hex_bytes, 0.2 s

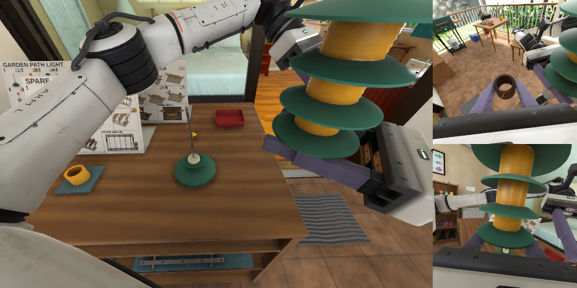R 103 150 204, -85 0 53, 53 0 85, 77. L 250 149 296, 60 59 -54, -67 0 -74, 54. Base. Head 21 42. Camera 466, 0 67 75, 100 0 0

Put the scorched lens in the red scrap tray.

8008008008008008006518008008008008008009EE8008007F1800800
